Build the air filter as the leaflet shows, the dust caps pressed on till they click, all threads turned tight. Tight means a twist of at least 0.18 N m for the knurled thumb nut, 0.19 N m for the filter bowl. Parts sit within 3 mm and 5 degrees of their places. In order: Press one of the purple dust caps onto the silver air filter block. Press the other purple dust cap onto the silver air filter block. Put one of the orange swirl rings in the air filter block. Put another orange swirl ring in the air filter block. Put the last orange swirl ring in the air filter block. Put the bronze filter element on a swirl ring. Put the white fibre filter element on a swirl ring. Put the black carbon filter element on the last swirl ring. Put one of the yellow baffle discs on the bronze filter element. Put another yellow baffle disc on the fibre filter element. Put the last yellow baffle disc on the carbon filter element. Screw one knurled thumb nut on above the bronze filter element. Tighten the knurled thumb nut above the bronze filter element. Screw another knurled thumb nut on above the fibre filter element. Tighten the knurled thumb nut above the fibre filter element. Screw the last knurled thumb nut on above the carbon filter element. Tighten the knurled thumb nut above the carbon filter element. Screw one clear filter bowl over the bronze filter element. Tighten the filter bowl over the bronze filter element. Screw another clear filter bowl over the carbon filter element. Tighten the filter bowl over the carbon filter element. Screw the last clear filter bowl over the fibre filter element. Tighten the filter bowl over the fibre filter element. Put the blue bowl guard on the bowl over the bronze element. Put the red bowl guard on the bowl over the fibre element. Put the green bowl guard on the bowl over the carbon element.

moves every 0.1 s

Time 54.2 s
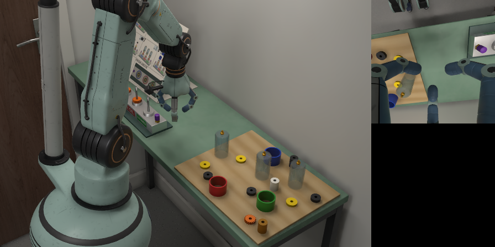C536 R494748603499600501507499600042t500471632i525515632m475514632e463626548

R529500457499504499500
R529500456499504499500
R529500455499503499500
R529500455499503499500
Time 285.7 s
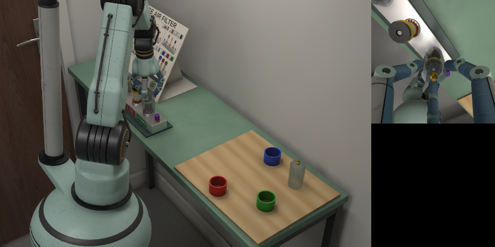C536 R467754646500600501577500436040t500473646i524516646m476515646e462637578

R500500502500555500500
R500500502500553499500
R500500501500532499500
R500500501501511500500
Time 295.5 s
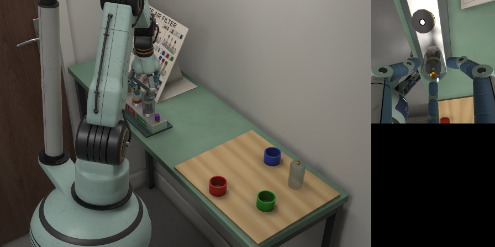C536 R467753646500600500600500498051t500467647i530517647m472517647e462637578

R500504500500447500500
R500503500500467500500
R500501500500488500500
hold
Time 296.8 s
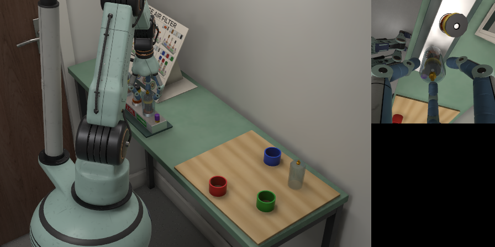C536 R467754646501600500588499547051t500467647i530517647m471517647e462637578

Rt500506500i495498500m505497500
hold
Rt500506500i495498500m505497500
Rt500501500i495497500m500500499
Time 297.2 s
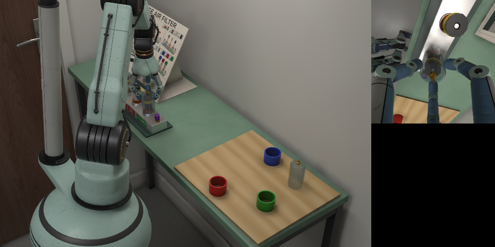C536 R467754646501600500588499547043t500471647i524514647m473516647e462637578

Ri495497500
Rt500505498i496497498m507496498
Rt500511496i490494495m514491495
Rt500515494i485491492m519489492
R500500500500511500500t500515494i484491492m519489492
R500500500500531500500t500517494i482490492m521488491
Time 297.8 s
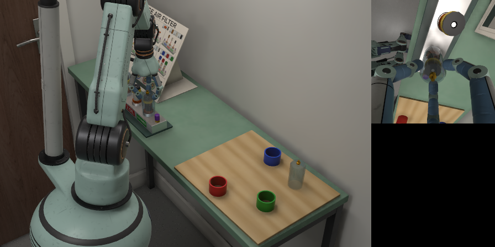C536 R467755646501600500591499542040t500473646i523513646m475515646e462637578

R500500500500546500500t500518493i480489490m522486490
R500500500500551500500t500519493i478489490m523485489
R500500500500550500500i478489489
R500500500500550499500
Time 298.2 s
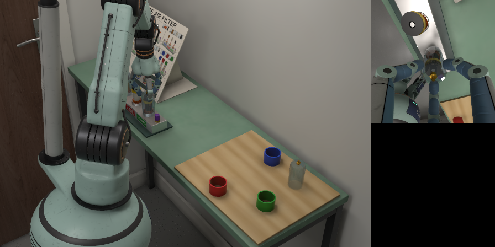C536 R467755646500600500593500463039t500473646i524512646m476516646e462637579

R500500500500550499500t500516493i479490490m520485490
R500500500500551499500t500518492i476491489m520482489
R500500501500541500500i474493489m518481490
R500500500500520500500i472496489m515477490
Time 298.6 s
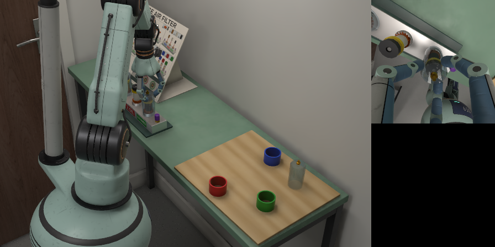C536 R467755646500600500554500416039t500474646i527507646m482522646e462638579

R500499500t500517493i471499489m513473490
Ri471501489m511471489
Ri470502489m511470489
Ri470503489m511469489
Ri470504489m510468489
R499499500t501517493i469505489
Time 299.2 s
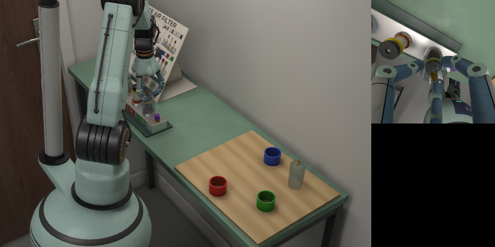C536 R467755646500600500553500416039t500474646i527508646m481521646e462638579

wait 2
Rt500509497i486497495m509486495
Rt500501500i500499500m501500500
Rt500498500i502501500m498501500
Rt500496500i503503500m495501500
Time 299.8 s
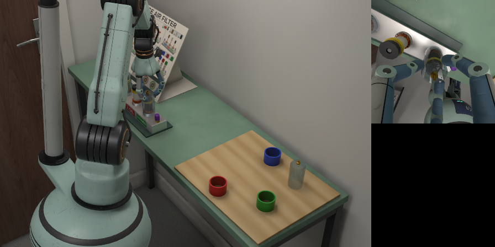C536 R467754646500600500553500415044t500472646i530508646m480524646e462637579

R500499500t500493500i503506500m492500500
Rt500493500i503507500m491497500
Ri501507500m493496500
Ri499504500m496496500
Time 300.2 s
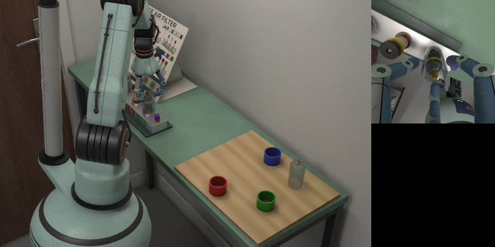C536 R467754646500600500552500414054t500465646i532516646m471520646e462637578

Ri498503500m498497500
Ri499501500
R500496500
R500489500500499500500m500499500
R505482497500496500500
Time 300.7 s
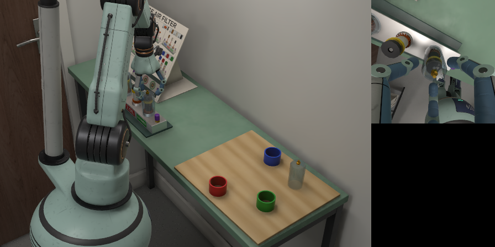C536 R467752646500600500552500415054t500465646i531517646m470518646e462637577

R513476490500492500500
R524476482500487500500
R535480475500482500500
R542487470500478500500
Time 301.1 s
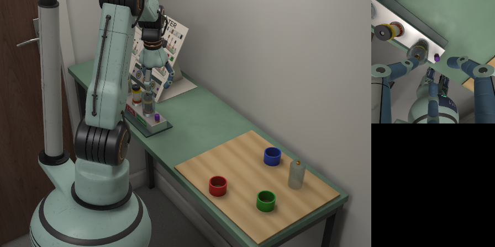C536 R475744640500600500564500423054t500465646i531517646m470518646e464632567

R543492468499475500500
R543496468499473500500
R545498468499471500500
R544499468500469500500
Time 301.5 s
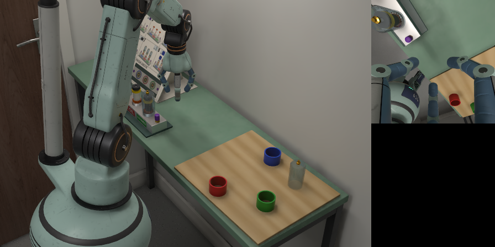C536 R496740625500600500591500458054t500465646i531517646m470518646e467630559

R545499467500467500500
R544500468499467500500
R545500468499466499500
R545500468500465499500
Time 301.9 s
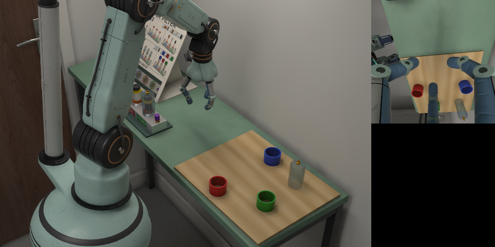C536 R516740611500600500600500506054t500465646i531517646m470518646e471629554

R544500468500464500500
R544501468499464500500
R545501468499465499500
R545500469500465499500
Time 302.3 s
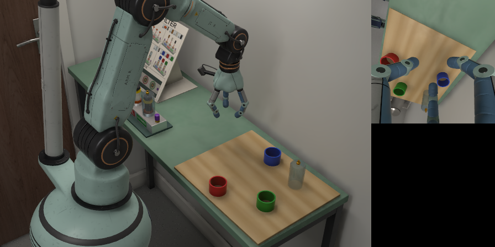C536 R535740597500600500583500556054t500465646i531517646m470518646e477631552

R545500468500465499500
R545501468500467499500
R545502468499468499500
R544503469499470499500
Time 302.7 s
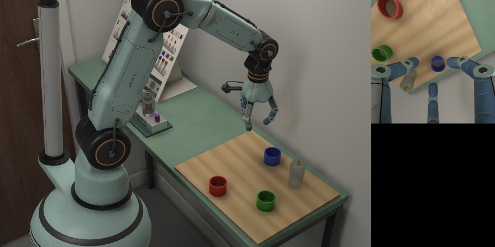C536 R555740582500600500545500589054t500465646i531517646m470518646e486634551

R544505469500471500500
R545508469500472500500
R544512469500474499500
R540518472500478499500
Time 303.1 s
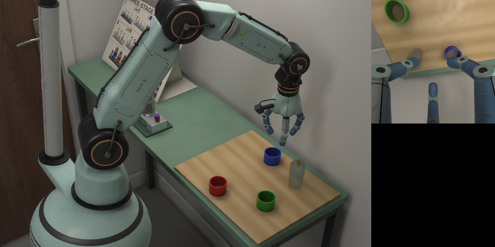C536 R574743568499600501505499600054t500465646i531517646m470518646e499641549

R534524476499482499500
R524526483499486499500
R512521492500491499500
R504514498500495499500
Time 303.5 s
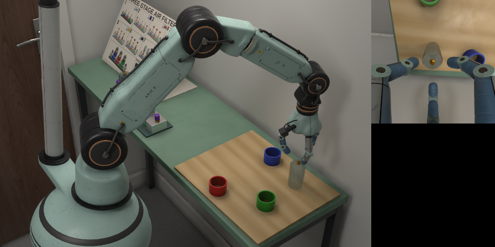C536 R584753561499600500483500599054t500465646i531517646m470518646e509649547

hold
hold
hold
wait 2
R500501500
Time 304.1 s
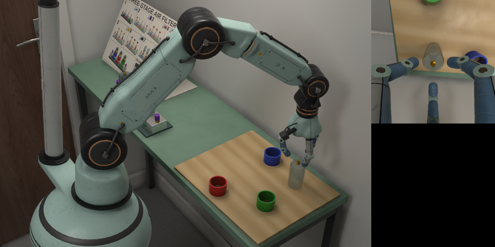C536 R585754561500600500482500598054t500465646i531517646m470518646e510649547

hold
hold
hold
R500504500
R499508499
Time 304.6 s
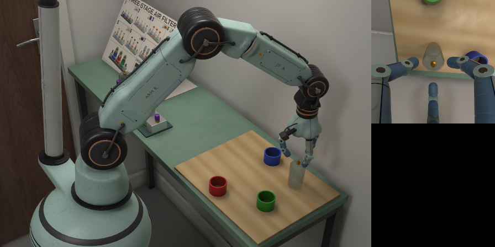C536 R585755561500600500482500598054t500465646i531517646m470518646e510650547

R499515499
R499519500
R500516500
R500510500
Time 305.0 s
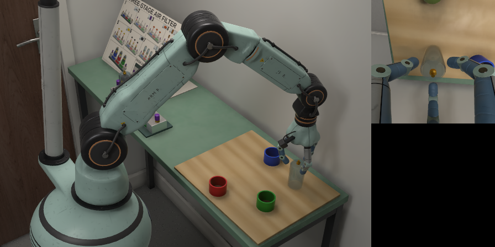C536 R584762561500600500482500598054t500465646i531517646m470518646e513652548

R500505500
hold
hold
Rt500505500i496498500m504498500
R500500500
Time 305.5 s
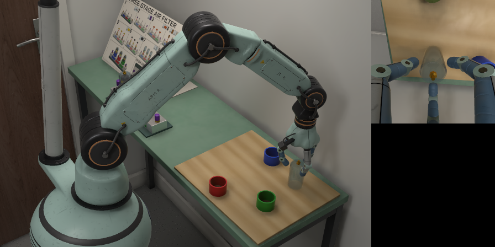C536 R584763561500600500482500598053t500466646i530517646m470517646e513653548

Ri496498500m504498500
Rt500505500i496498500m504498500
Ri496498500m504498500
Rt500499500i500501500m504498500
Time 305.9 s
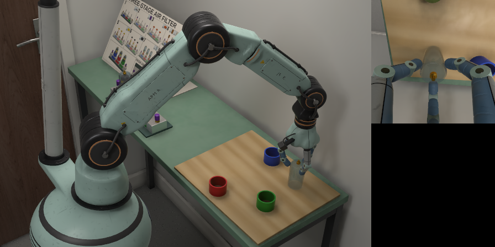C536 R584763560500600500482500598043t500471647i526515647m475515646e513653548

Rt500502499i497498499m502499499
Rt500508498i491494497m508495497
Rt500514495i484491493m513492494
Rt500514495i483490493m515491493
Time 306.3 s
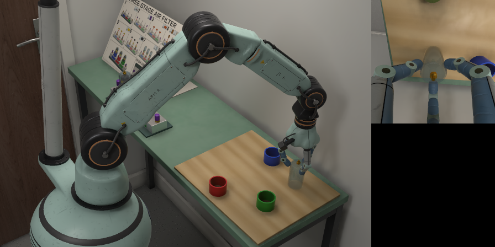C536 R584763561500600500482500598041t500472646i525515646m476514646e513653548

R500499500m515491493
R500493500
R500485500500498500500
R498472502500494500500
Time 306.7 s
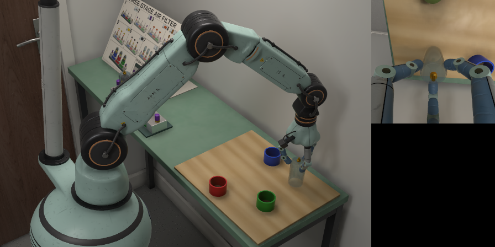C536 R584760561500600500481500598040t500473646i525515646m476514646e512651548

R495461504500490500500
R489454509500487500500
R483454514500484500500
R476458519500482500500
